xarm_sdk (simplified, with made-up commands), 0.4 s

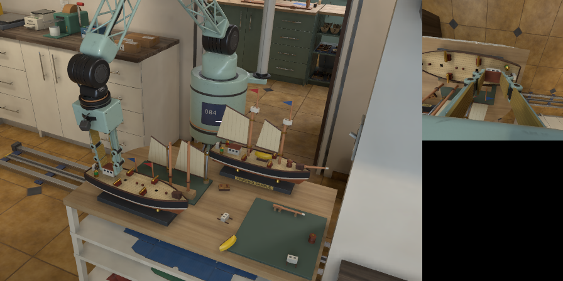R 824 -247 942, -13 4 -99, -28 -96 0, 45. Base. Camera 1814 217 1635, -87 -12 -49, -16 99 4
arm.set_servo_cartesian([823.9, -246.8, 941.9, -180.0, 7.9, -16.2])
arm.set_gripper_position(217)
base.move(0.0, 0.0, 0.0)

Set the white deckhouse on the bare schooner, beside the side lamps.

arm.set_servo_cartesian([821.8, -246.4, 941.5, -180.0, 7.9, -16.2])
arm.set_gripper_position(173)
